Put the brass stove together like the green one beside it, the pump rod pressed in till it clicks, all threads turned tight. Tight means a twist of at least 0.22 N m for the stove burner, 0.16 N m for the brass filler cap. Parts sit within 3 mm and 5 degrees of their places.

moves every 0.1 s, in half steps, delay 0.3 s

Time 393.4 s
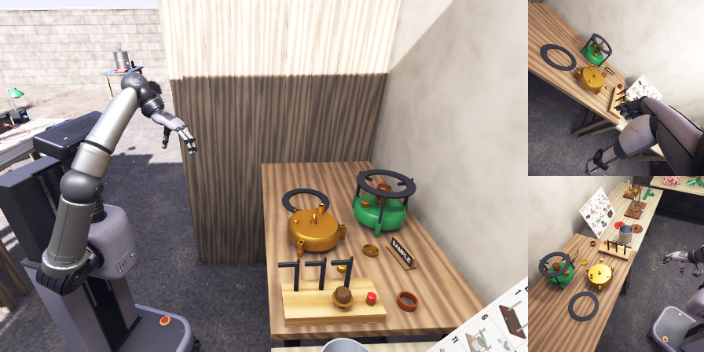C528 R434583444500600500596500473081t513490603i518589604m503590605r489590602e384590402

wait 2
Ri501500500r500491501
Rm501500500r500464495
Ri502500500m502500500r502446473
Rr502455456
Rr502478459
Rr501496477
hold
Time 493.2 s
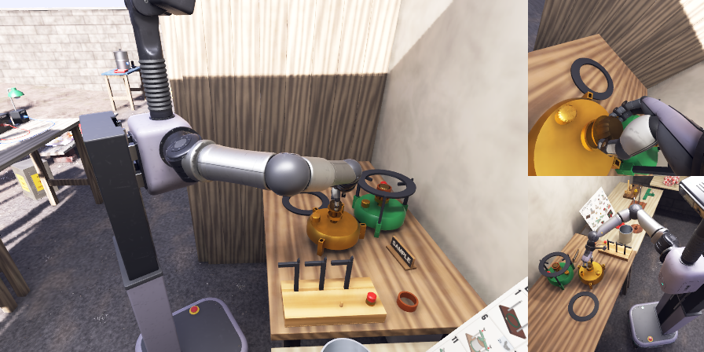C528 R557639451500600500517500599034t512516604i520562606m505563605r492536546e508570377

Rt500499500i500501500m500501500
Rt500498500i500502500m500502500
Rt500497500i500503500m500503500
Rt500496500i500504500m500504500
Rt501496500i500505500m500504500r500499504
Ri499503500m501502500
Rt501499500r500499504
Rr500499505
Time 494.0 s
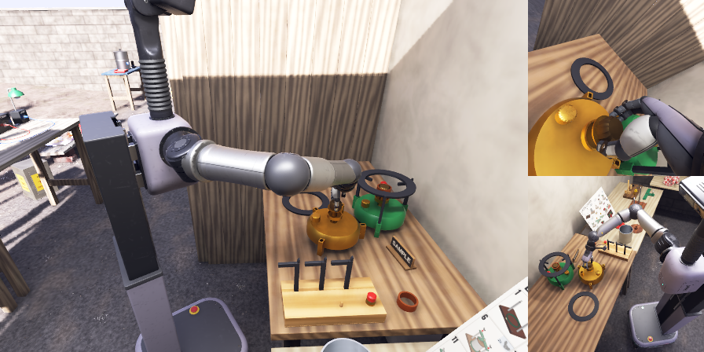C528 R557639451500600500517500599042t511512604i521566606m505567605r492536546e508570377

R498500502500496500500r500499505
R498500500498462500500
R498500500498420500500
R498498502500386500500
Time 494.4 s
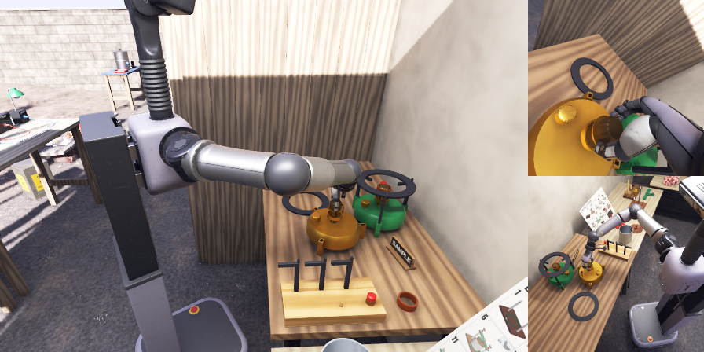C528 R557639451500600500516500599045t512510604i520568606m505568605r492534552e508570377

R497498503502370502500
R497498505502366500500
R497498503502366500500
R495498503500366500500
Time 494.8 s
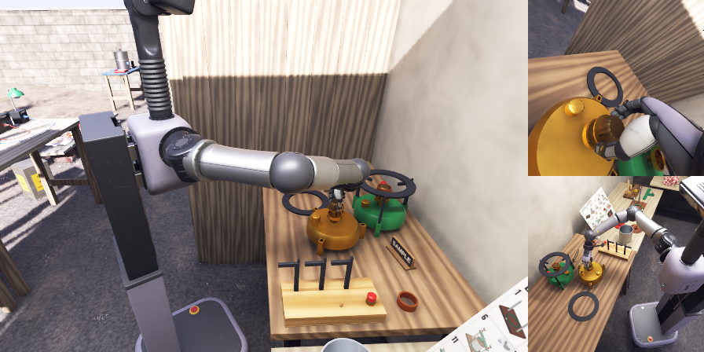C528 R557639451500600499472501596046t512510604i520568606m505568605r492534555e514572387

R496496501500366500500
R498496500500366500500
R498496500498366500500
R498498500498366500500
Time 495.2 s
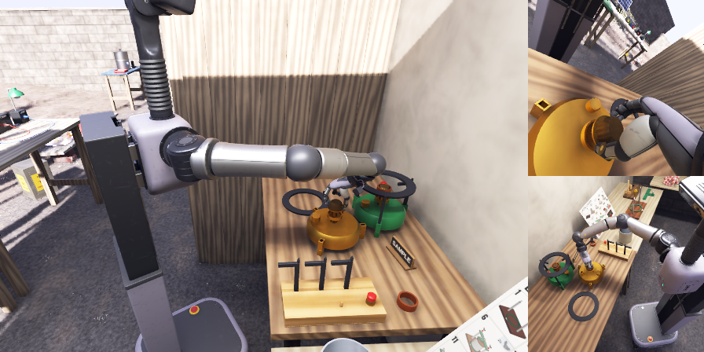C528 R557639451501600500413501549046t512510604i520568606m505568605r492534555e520575407

R498498500498366500500
R498496500498366500500
R498496500498368500500
R498496500498368500500
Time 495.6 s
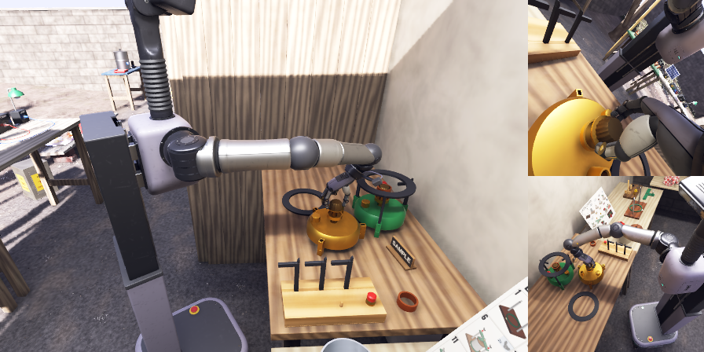C528 R557639452501600501404501474046t512510604i520568606m505568605r492534555e520576422

R498498500498368500500
R498498500498366500500
R498498502500366500500
R496498501500368502500
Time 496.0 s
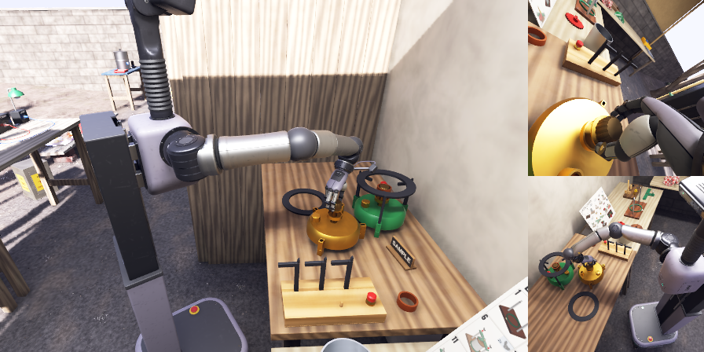C528 R557639451500600500449500414046t512510604i520568606m505568605r492534555e519570422

R496498501500368502500e493468433
R496498501500368500500
R498498502500366500500
R498498502500366500500
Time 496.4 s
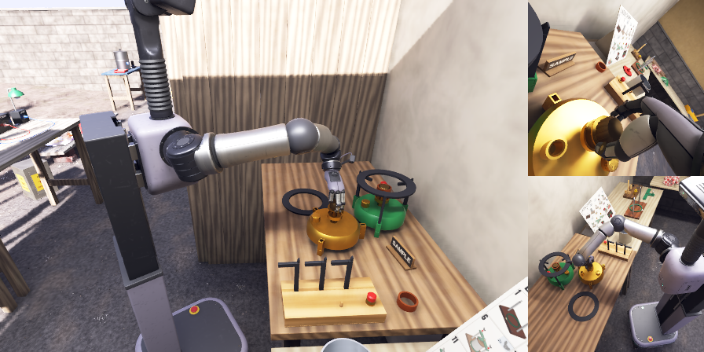C528 R557639451500600500524500403046t512510604i520568606m505568605r492534555e518562413

R495498503500366500500
R495498503500368500500
R495498503500368500500e463518391
R496498501500368498500
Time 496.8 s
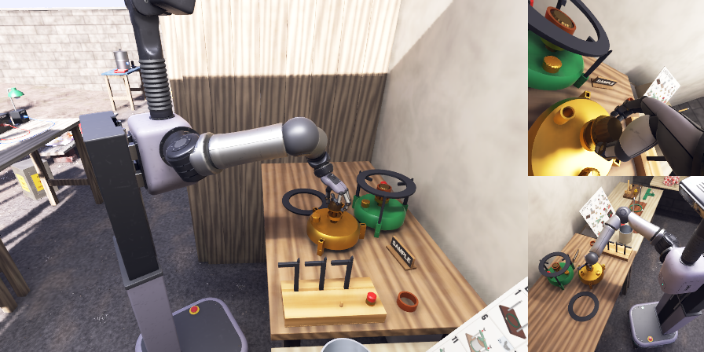C528 R558639451500600500586500448046t512510604i520568606m505568605r492534555e515559398

R498498502500372498500
R498496502501406496500
R499496504501446496500
R499496504500480498500
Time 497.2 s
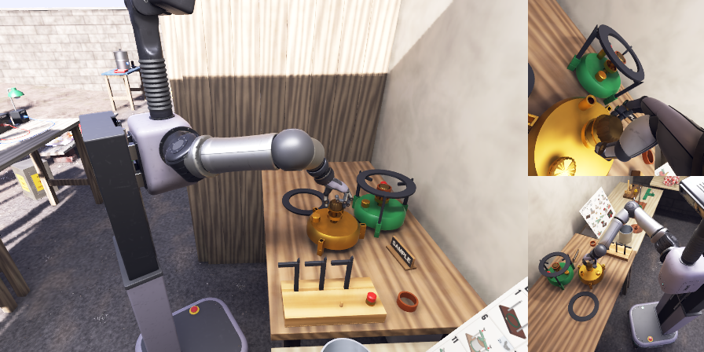C528 R557639451499600500598501522046t512510604i520568606m505568605r492534555e509562381

R500498502
hold
hold
Rt500505500i500495500m500495500
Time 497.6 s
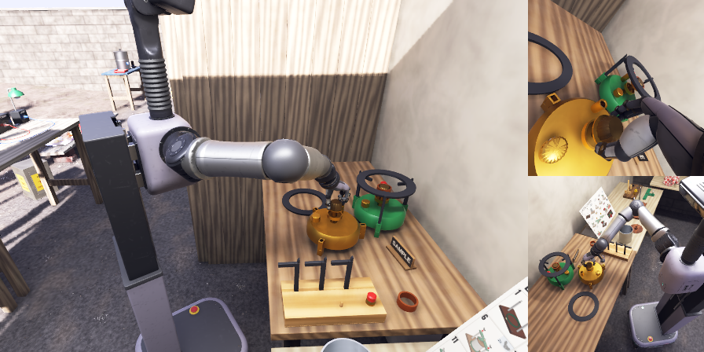C528 R557639452501600500585499552045t512510604i520568606m505568605r492534555e507563378

hold
Rt500505500m500495500
Rt500504500i500494500m500499500
Rt500501500i500499500
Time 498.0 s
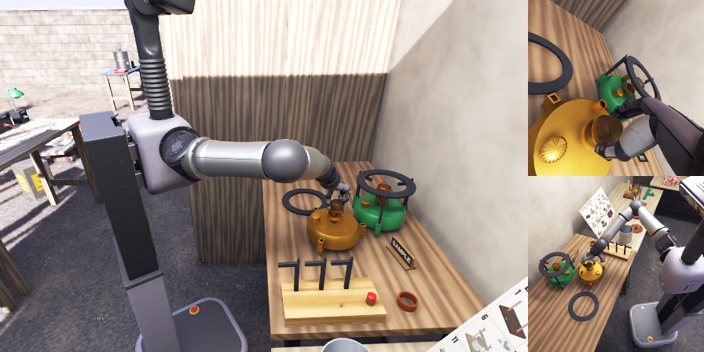C528 R557639451500600500585500552042t512512604i520566606m505566605r492534555e507563378

Rt501505499i500497499m500497499
Rt501511498i500495498m500494498r500500498
Rt501516497i499491498m500491498
R498498502500520500500t501514497r500500497
R498500502500564502500t501515497i499491499
R498500502500604500500r500500498e530490558
R498498502500630500500m499491498r500500498
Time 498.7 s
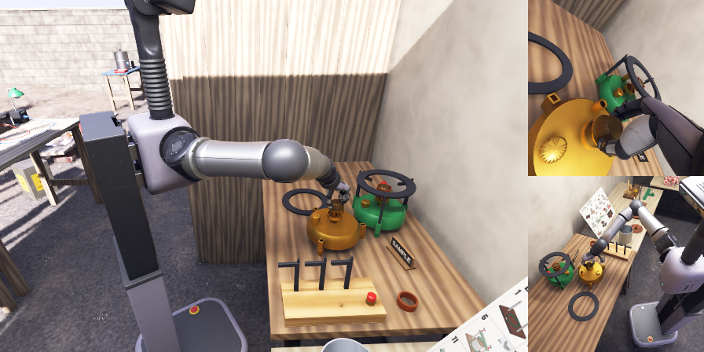C528 R557639451500600500586500550034t512516604i520563605m506563605r492534553e508562378

R498498500498640498500r500500498
R498498500500642498500
R498498500498642498500t502515497m500492498r500500498
R496498499500642498500e526514604
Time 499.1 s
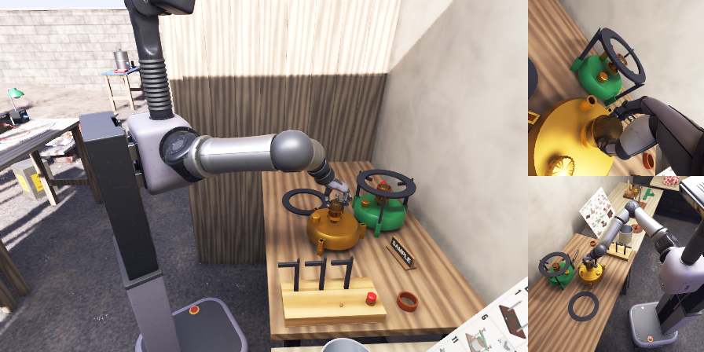C528 R557639451499600500599501487034t512516604i520563605m505563605r492534551e513560390

R496500499500642500500
R496500499500640500500r500501499
R496498499500640500500
R496498499500640500500
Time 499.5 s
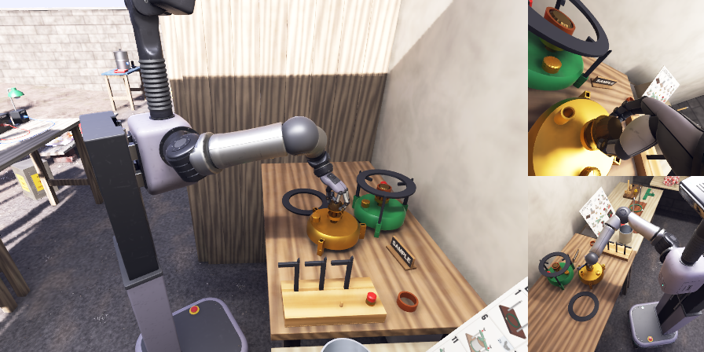C528 R557639451500600501557500418034t513515604i520562605m506562605r492534549e518561408

R496500499500640500500i499493499m499494498r500501499
R496500499500640500500
R496500499500640500500
R496498499500640500500
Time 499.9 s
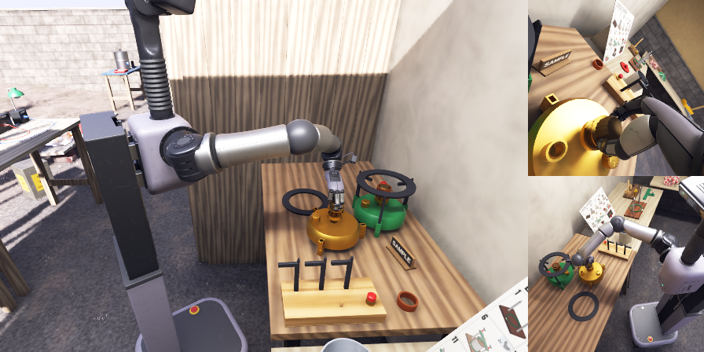C528 R557639451500600500480500402034t513515604i520562605m505562605r492535548e519568420

R496498499500640500500
R496498499500642500500
R496500499500642500500
R496500499500642500500
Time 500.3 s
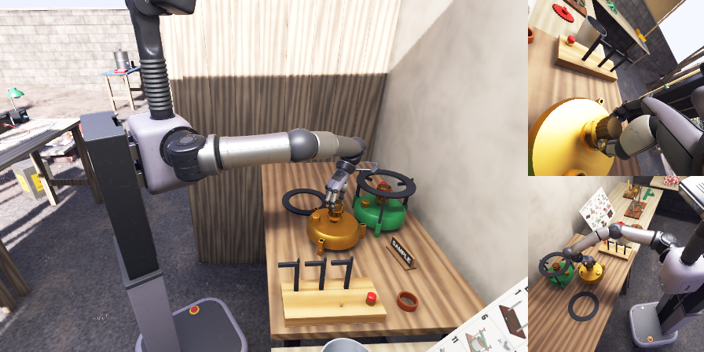C528 R557639452500600500415500448034t513515604i520562605m505561605r492536547e520575423

R496498499500642500500
R498498500500642500500
R498498500502642498500
R498498500502642498500
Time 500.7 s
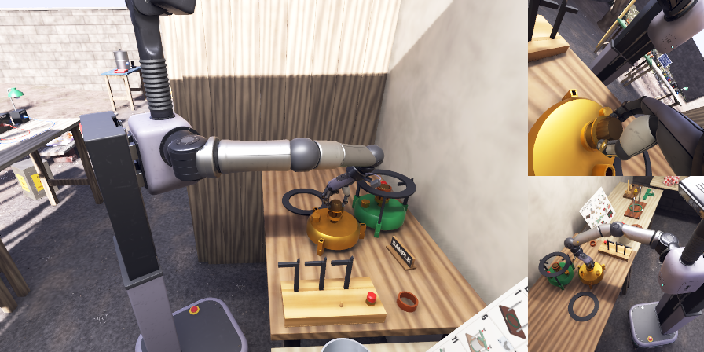C528 R557639451500600499404500527034t512515604i520561605m505561605r492536547e520576411

R496500499502642498500
R498500500502642498500
R496498501502626498500
R496498501502594498500
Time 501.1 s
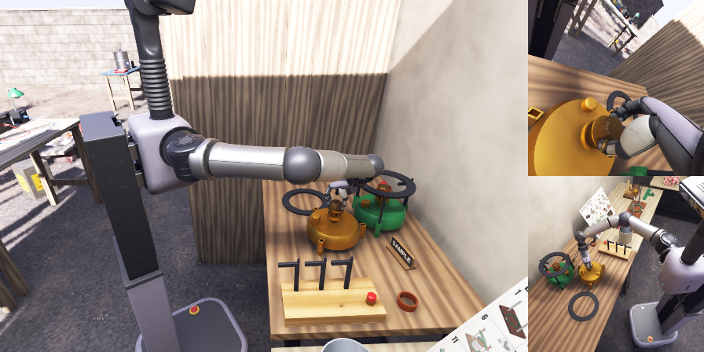C528 R557639451500600499454501589034t511516604i520562605m505562605r492536547e515573390

R496498501504556499500e479500465
R498498502503526497500
hold
hold
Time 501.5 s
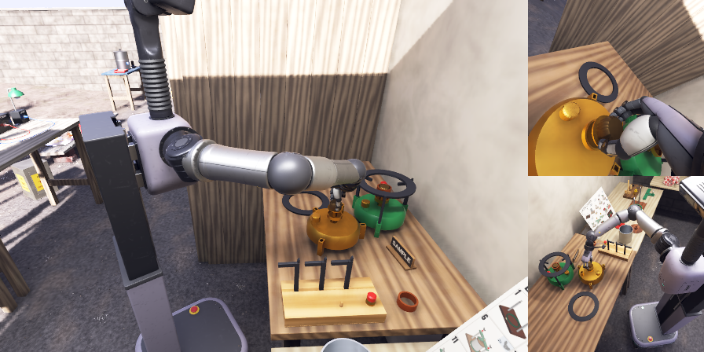C528 R557639451499600499512501599034t511516604i520563606m505563605r492536547e509570378

hold
hold
R498498502500500500500t502509499i499495499m500496499
Rt500501500i500499500m500499500
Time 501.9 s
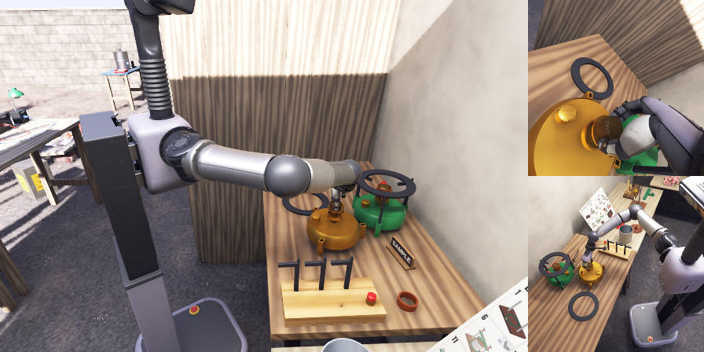C528 R557639451500600500516500599035t511515604i520563605m505563605r492536547e508571377

Rt500499500i500501500m500501500
Rt500498500i500503500m500503500
Rt500497500i500504500m500504500
Rt500496500i500504500m500504500
Ri500503500m500502500
R498498502t501498500r500499504
R498500502498480500500r500498505
R498500500498440500500r500498506
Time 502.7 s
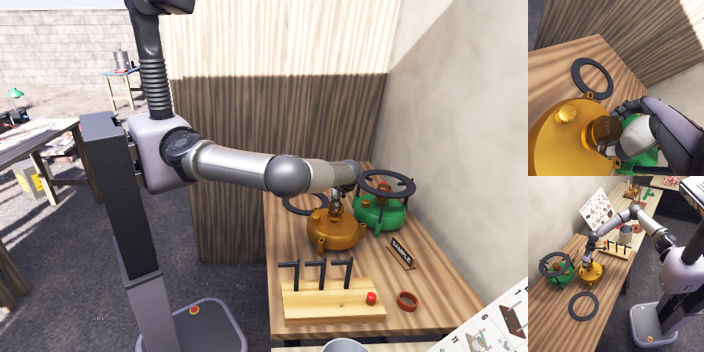C528 R557639451500600500516500599044t511511604i520568606m505568605r492536547e508571377

R498500502498402500500t501500500r500499505
R500498502500378500500
R497498503502368500500
R497496503502366500500
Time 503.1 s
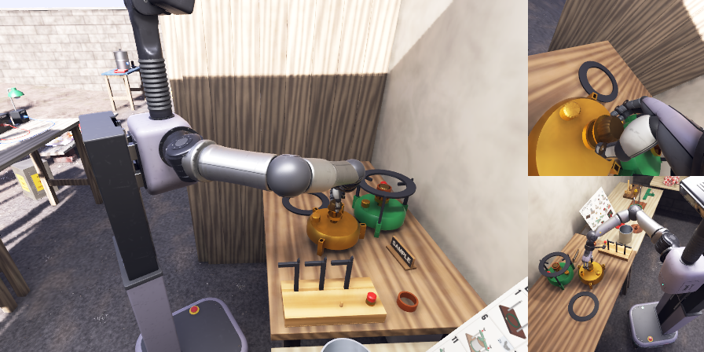C528 R557639451500600498490502599045t512510604i520568606m505568605r492533553e511572381

R495498503502366502500
R495496503500366502500
R496498501500366502500
R498496502500366500500
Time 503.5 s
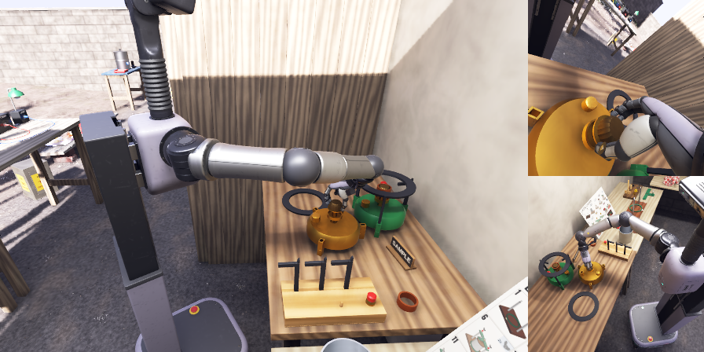C528 R557639451501600500424501565045t512510604i520568606m505568605r492533555e518575399

R498498500498366500500
R498496500498366500500
R498498498498366500500
R498496500498366500500
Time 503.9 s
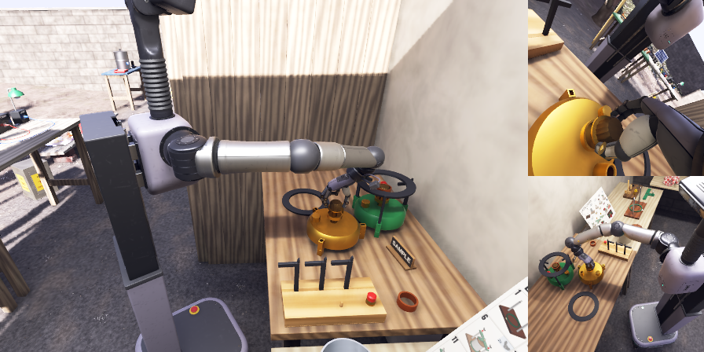C528 R557639452500600501400500493045t512510604i520568606m505568605r492533555e520577418

R498496500500366500500
R498498500500368500500
R498498500500368500500
R498498502498368500500
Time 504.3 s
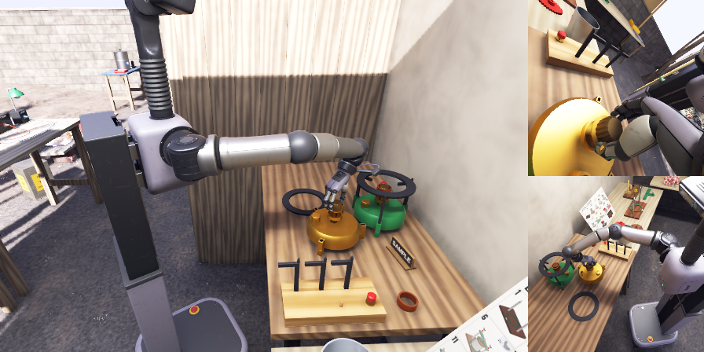C528 R557639451500600500434500425045t512510604i520568606m505568605r492533555e520573423

R498498502498368500500
R496498501500368500500
R496498501500366500500
R496496501500366500500
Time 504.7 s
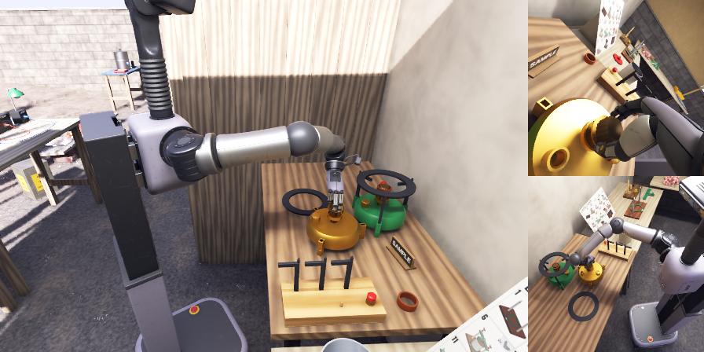C528 R557639451501600500505500400045t512510604i520568606m505568605r492533555e519565417

R495498503500366500500e482486406
R495498503500368500500
R495498503498368500500
R498498502498368500500
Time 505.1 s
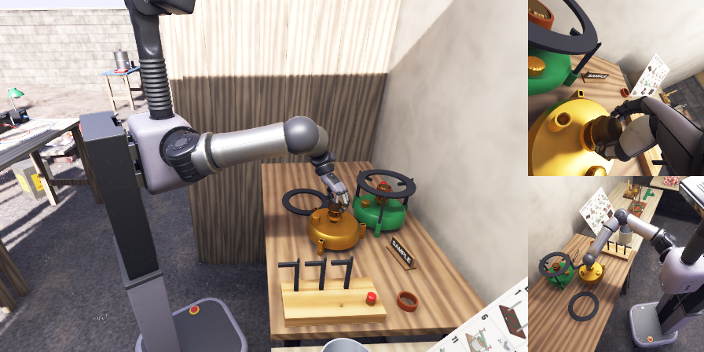C528 R557639451500600500574500433045t512510604i520568606m505568605r492533555e517560404

R496498501498366500500
R498498502500366500500
R498498502500386498500e466520431
R499496504502428498500
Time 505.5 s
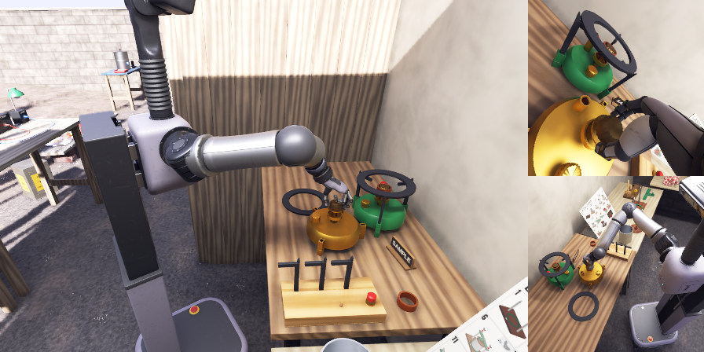C528 R557639451499600500600501503045t512510604i520568606m505568605r492533555e512561386

R499496504500466498500
hold
hold
hold
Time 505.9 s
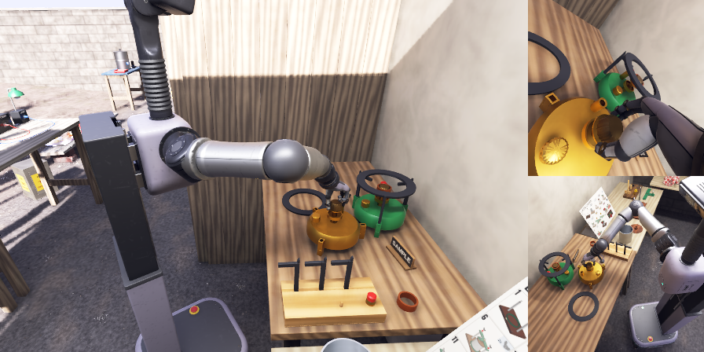C528 R557639451500600500586500551045t512510604i520568606m505568605r492533555e508563378

Rt500503500i500497500m501497500
Rt500505500i500495500m501495500
Rt500505500
Rt500505500i500495500m500495500
Rt500504500i500494500m499500500
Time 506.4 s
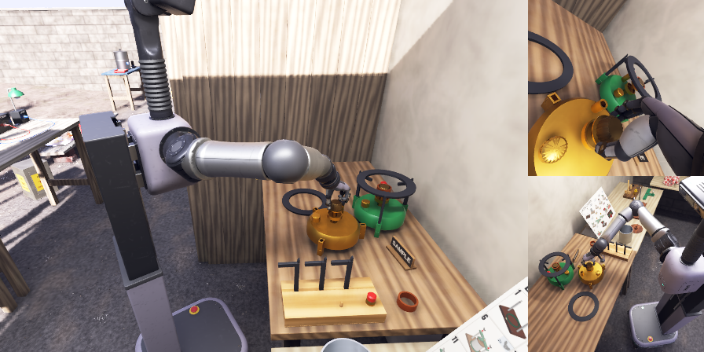C528 R557639451500600500585500552041t512512604i520566606m505565605r492533555e507563378

Ri500497499m500498499
Rt501517496i499491498m500491497r500501499
Rt503529491i499486496m500485495r500500497
R498500500500506500500t502524493i499488497m499488496
R498500500500540500500t502524493i499486497m499487496r500500498
R498500500500584500500r500500498
R498500500500620500500t502525492m500486496r500500498
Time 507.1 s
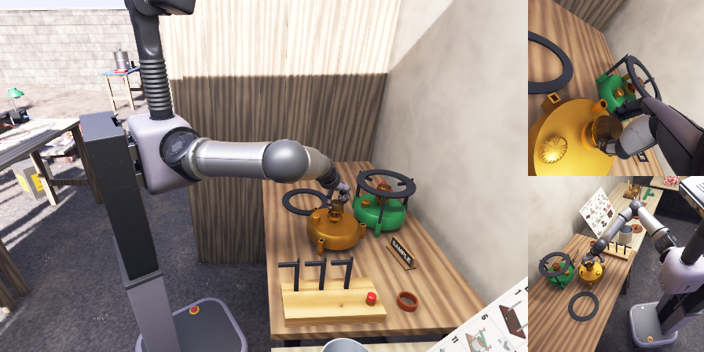C528 R557639451500600500585500552033t513517604i520562605m506563605r492534553e508563378

R498498500500638498500t502529490i498484496m500484495r500500498e542484598
R498498500500642498500t503532488i497482495m499483494r500500498
R498498500500642498500t503533487i497481495m499482494r500500498
R498500500500642498500r500501498
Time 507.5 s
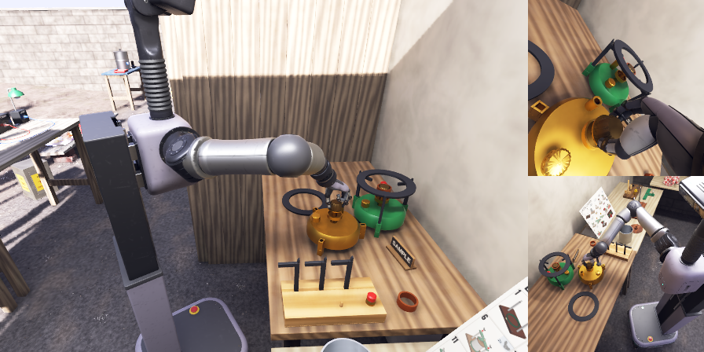C528 R557639452499600500600501508033t513517604i521562605m506563605r492534551e512560388

R497500497498642500500t503534487
R496498499498640500500
R496498499498640500500
R494500499500640500500i498483495r500501499
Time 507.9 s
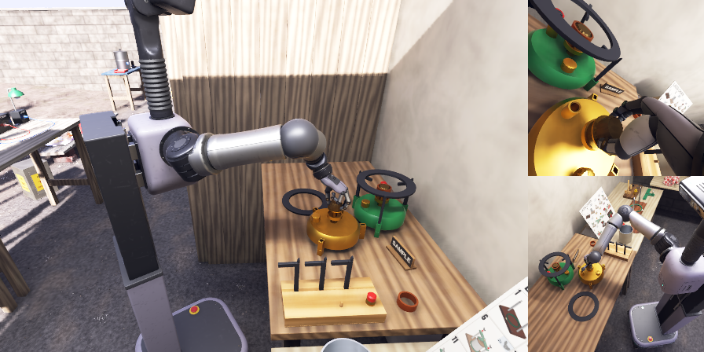C528 R557639452500600501573500432033t513516604i520561605m506562605r492534549e518561406

R494500499500640500500
R494500499500640500500
R494500499500640500500
R494500499500642500500
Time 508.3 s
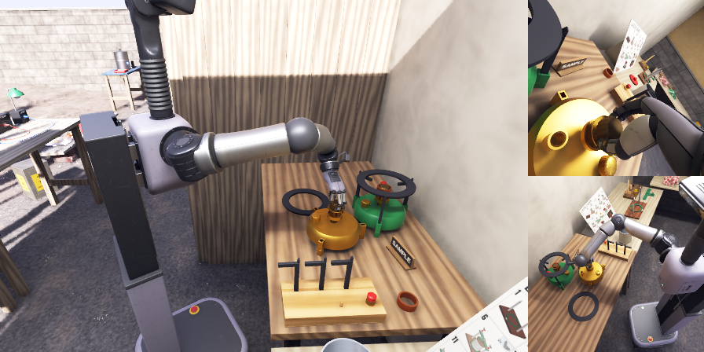C528 R557639451500600500500500400033t512516604i521561605m506562605r492535548e519567419

R494500501500638500500
R494500501500622500500
R496498501500602500500
R496498501500580500500
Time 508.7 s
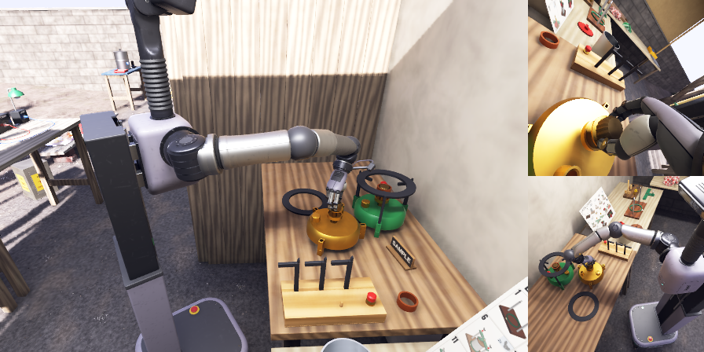C528 R557639451500600500427500432033t512516604i521561605m506562605r492536547e520574424

R496498501500566500500
R496500501500558498500
R496500501500554498500t505535487m499484495
R496498501500554498500
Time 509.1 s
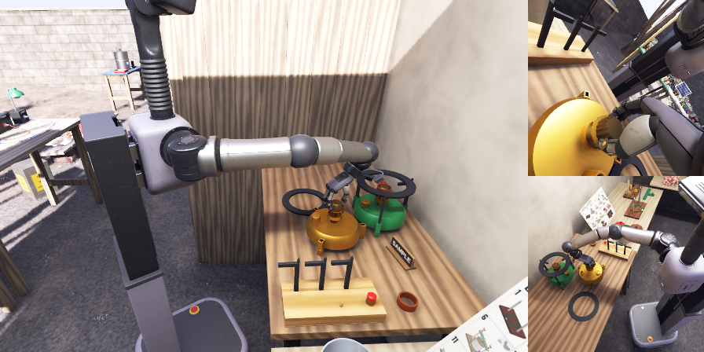C528 R557639451500600500401500484033t512516604i521560605m506562605r492536547e520577420

R496498501500554500500
R496498501500554500500
R496498501500554500500
R496500501500554498500
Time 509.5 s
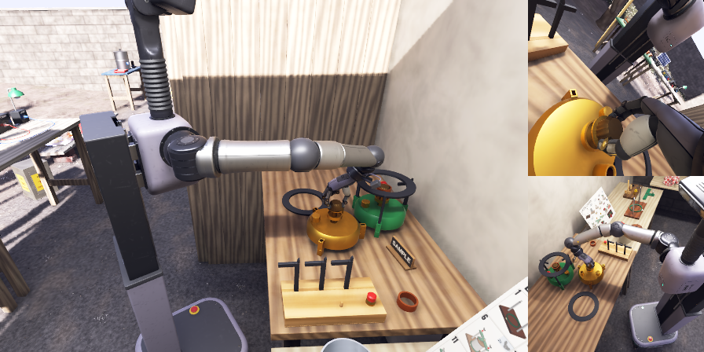C528 R557639451500600500401500516033t512516604i521560605m506562605r492536547e520576413

R496500501502554498500t507536486
R496498501502554498500
R498498502500554498500
R498498502500554498500
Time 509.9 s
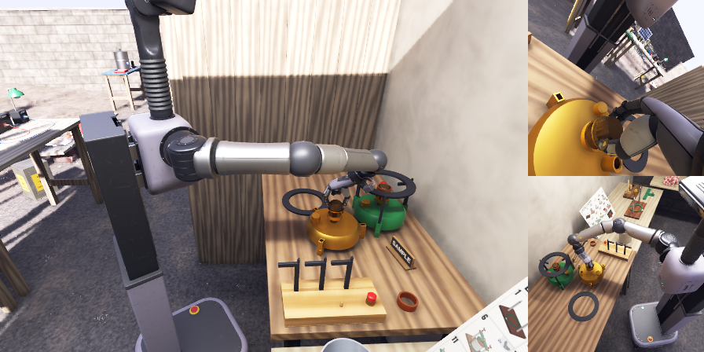C528 R557639451500600499411500546033t511516604i521560605m506562605r492536547e519575405

R498498502500554498500
R498498502500554498500e484498445
R498500502500552498500t511535486m498483494
R498498502500544498500
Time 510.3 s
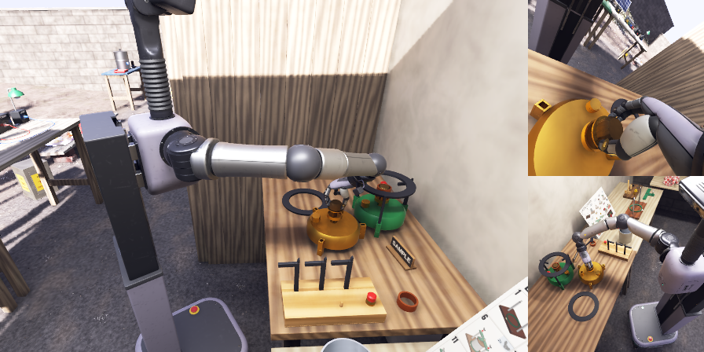C528 R557639451500600499429500571032t510516604i521560605m506562605r492536547e518574396

R497498503502534500500
R497498503500524500500
R498498502500492500500t514535486
hold
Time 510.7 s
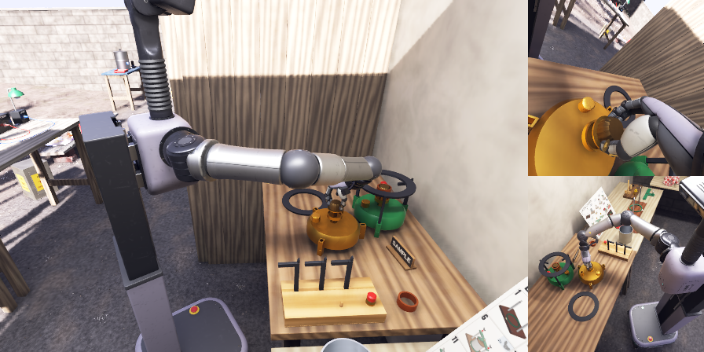C528 R557639451500600500451500587032t508517604i522560605m505562605r492536547e515574389

hold
Rt514535486i495483495
hold
R498498502500504500500
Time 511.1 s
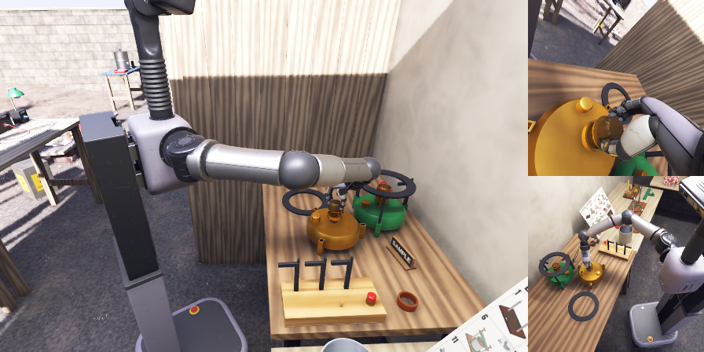C528 R557639451500600500450500587032t509517604i522560605m505562605r492536547e515574390

R498498502500512500500
R497498503500520500500
R497498503500524498500
R497496503500522498500t514536485
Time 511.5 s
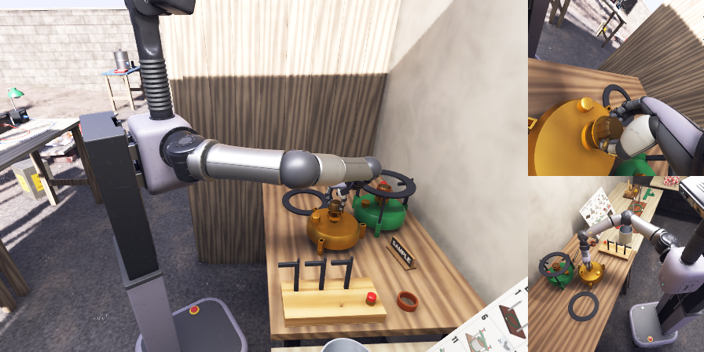C528 R557639451500600500450500587032t510517604i520561605m504562605r492536547e515574390

hold
hold
hold
R500498502500504500500
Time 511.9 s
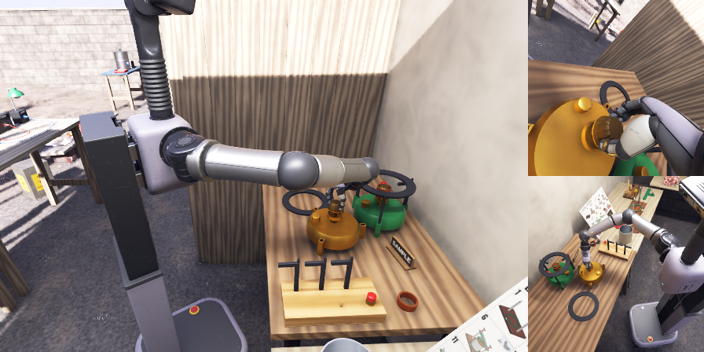C528 R557639451501600500459500591032t510517604i520561605m504562605r492536547e514573387

hold
Rt515536485
Rt513530489i498486496m500486495
Rt506512498i499495499m500495499
Rt500499500i500501500m500501500
Rt500498500i499502500m500502500
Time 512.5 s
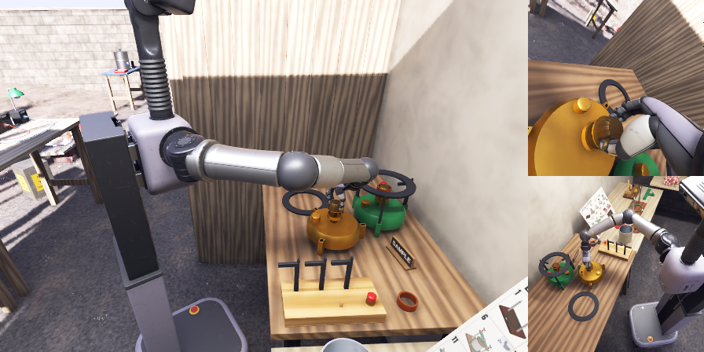C528 R557639451500600500461500592032t510517604i520561605m505562605r492536547e514573387

R498498502t500497500i499503500m500503500
Rt501497500i500504500m500504500
Rt502491499i500510500m500508500r500499503
Rt503494500i500507500m500505500r500499504
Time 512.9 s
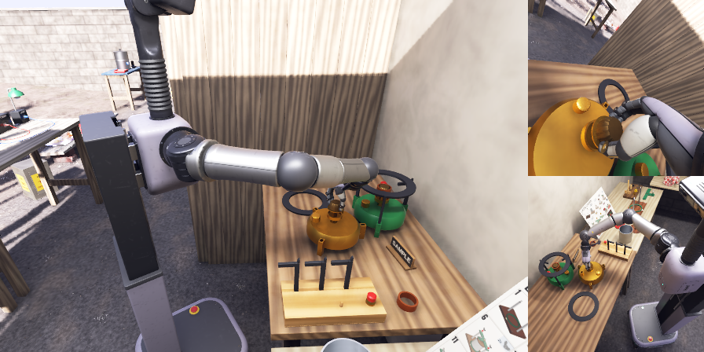C528 R557639452500600500462500592038t509513604i520563605m505564605r492536547e514573387

Rt502497500i500503500r500499505
Rr500499505
Rt501502500r500499504
hold
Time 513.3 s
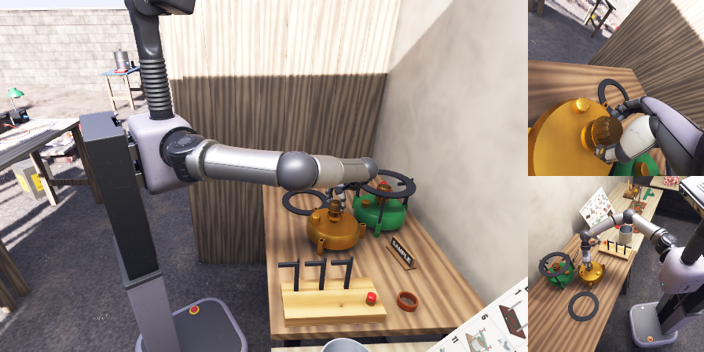C528 R557639452500600500462500592051t512507604i520571605m505570605r492535551e514573387

Rm501499500
Rr500500501
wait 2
R498470500t500493500i500507500m500508500
R500442498500494500500t500492500i500508500m500509500
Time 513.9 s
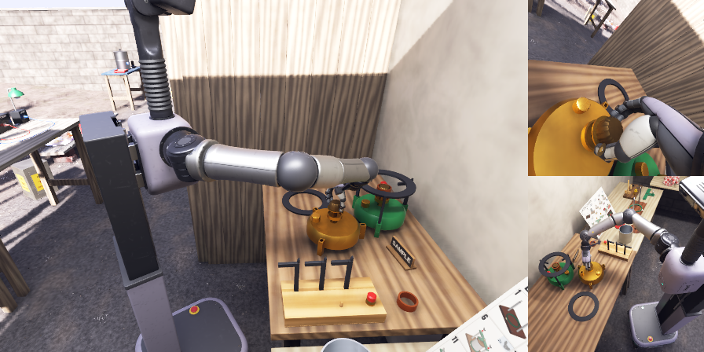C528 R557639452500600500462500592049t512509604i520570605m506569605r492534555e514573387

R508428481500470500500
R517436463500444500500
R526458448498424500500
R527478443500414500500i500501500
R520496439498410502500
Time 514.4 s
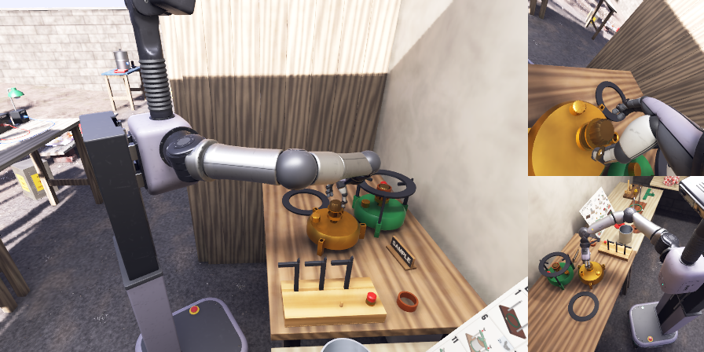C528 R558631450501600500454500589063t512502604i520577605m506578605r492534555e514570388

R510504439500410502500
R500508436498410502500
R496512436500410500500
R496514436498410500500
